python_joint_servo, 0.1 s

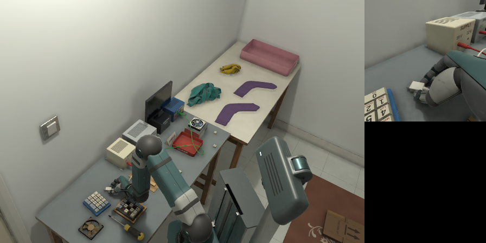R joints 64 51 128 -55 60, 319 -456 15, 68 -22 -69, -31 -95 0, 7, tips 16 31 124, 15 61 125, 7 44 68. Torso joints 617. Base. Camera 396 516 1388, -29 -68 -68, -95 30 10
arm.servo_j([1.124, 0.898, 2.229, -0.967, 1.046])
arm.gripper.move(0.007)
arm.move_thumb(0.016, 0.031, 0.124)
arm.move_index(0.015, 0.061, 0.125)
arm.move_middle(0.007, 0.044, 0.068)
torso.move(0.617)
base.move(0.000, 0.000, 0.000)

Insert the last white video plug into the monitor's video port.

arm.servo_j([1.124, 0.827, 2.261, -0.928, 1.046])
arm.gripper.move(0.000)
arm.move_thumb(0.018, 0.040, 0.121)
arm.move_index(0.017, 0.052, 0.122)
arm.move_middle(0.007, 0.044, 0.065)
